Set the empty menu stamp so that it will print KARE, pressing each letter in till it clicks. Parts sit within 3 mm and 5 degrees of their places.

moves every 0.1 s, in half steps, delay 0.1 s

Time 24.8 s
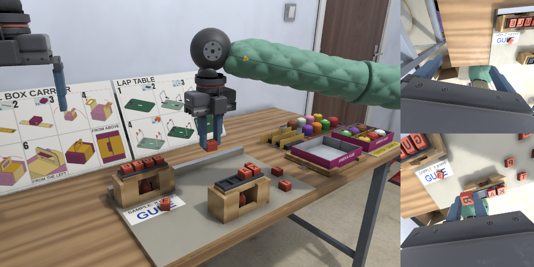C520 R506566408500600500592500539027e629535406 L422536372500600500595500531110e387503253

R566504481498610500500
R557540484498610500500
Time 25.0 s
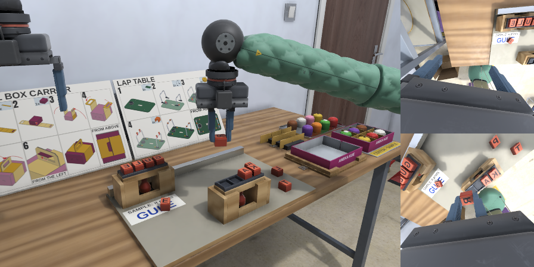C520 R512564406499600500600501500027e634538404 L422536372500600500595500531110e387503253

R541560487500608498500
R525564492500596498500e519532481
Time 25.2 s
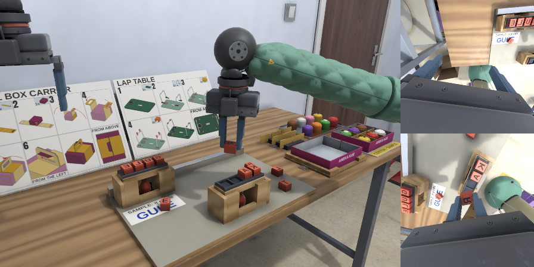C520 R518569404499600500592501460027e639545401 L422536372500600500595500531110e387503253

R512554495500578500500e520490505
R506534498500552500500e511484509
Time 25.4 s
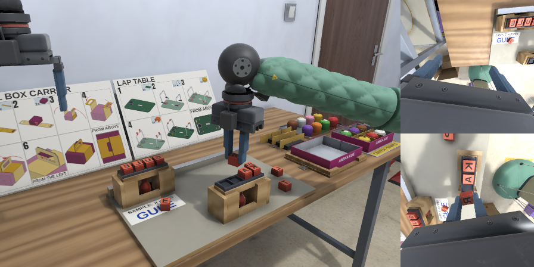C520 R520576404500600500573500432027e642550398 L422536372500600500595500531110e387503253

R504520498500530500500e500502500
R504506498500514502500e494508496
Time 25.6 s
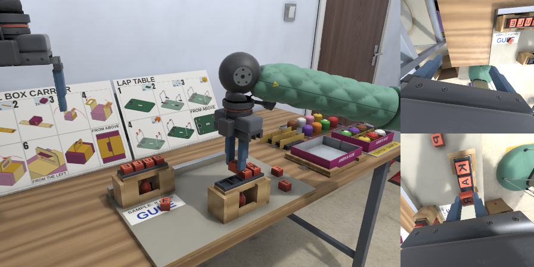C520 R520579404500600500561500421027e644548399 L422536372500600500595500531110e387503253

R504500498
R502498498500502500500
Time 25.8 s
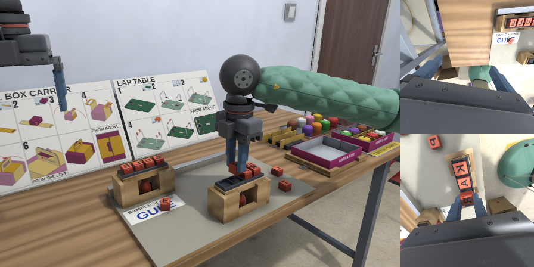C520 R520580404500600500558500418027e644549398 L422536372500600500595500531110e387503253

hold
hold
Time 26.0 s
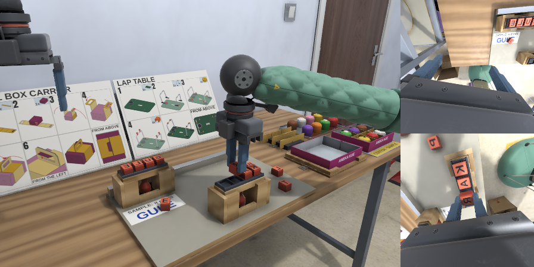C520 R520580404500600500557500418027e645549398 L422536372500600500595500531110e387503253

hold
R502508498
R502520498
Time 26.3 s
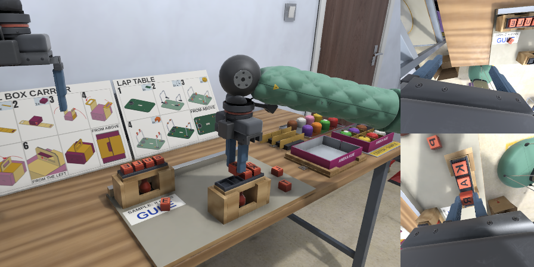C520 R520580404500600500557500418027e644549398 L422536372500600500595500531110e387503253

R502522498
R502518500
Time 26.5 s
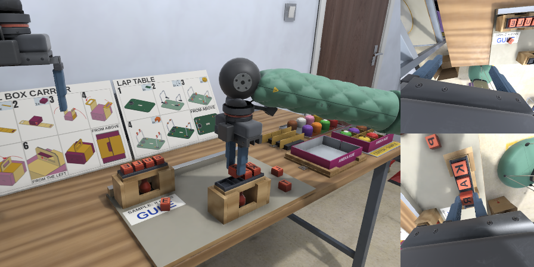C520 R520583404500600500557500418027e644550398 L422536372500600500595500531110e387503253

R502516500
R502518498
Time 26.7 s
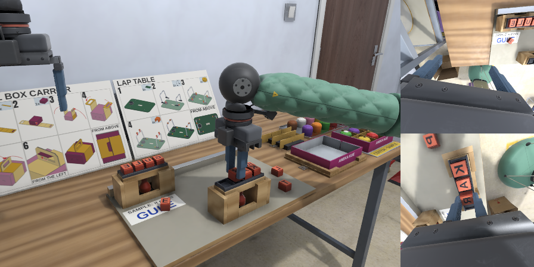C520 R520585404500600500557500418027e645551397 L422536372500600500595500531110e387503253

R502520498
R502522498
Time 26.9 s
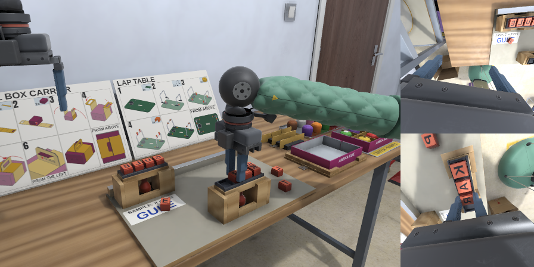C520 R520586404500600500557500418027e645551397 L422536372500600500595500531110e387503253

R502526498
R502530498
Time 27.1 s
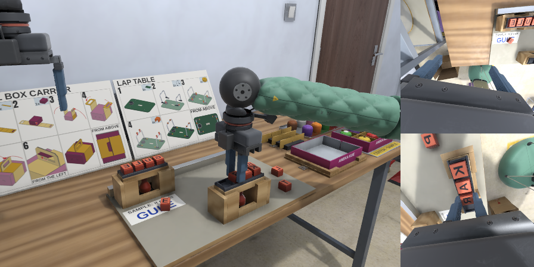C520 R520587404500600500557500418027e645551397 L423536372500600500595500531110e387503253

hold
R500528498
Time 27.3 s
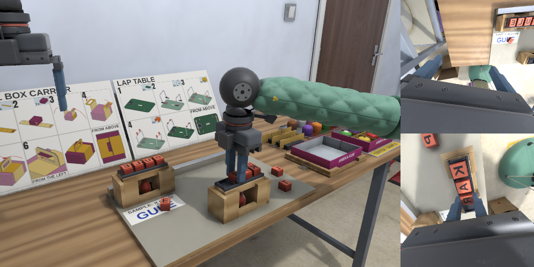C520 R520587404500600500557500418027e645551397 L422536372500600500595500531110e387503253

R500516498
R502506498
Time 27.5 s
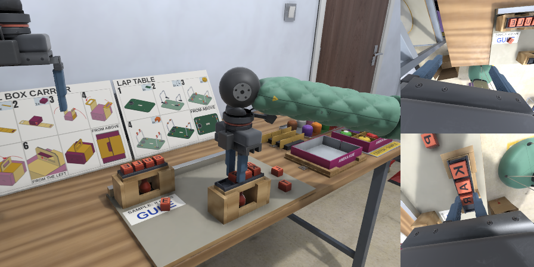C520 R520587404500600500557500418027e644551397 L422536372500600500595500531110e387503253

R502502498
hold
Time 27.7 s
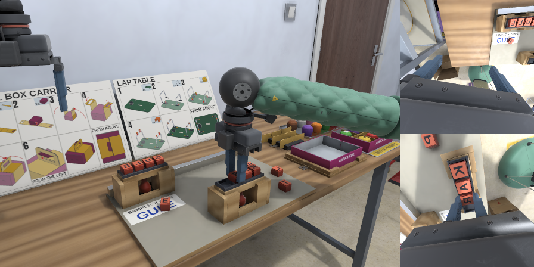C520 R520587404500600500557500418027e645552397 L422536372500600500595500531110e387503253

hold
hold
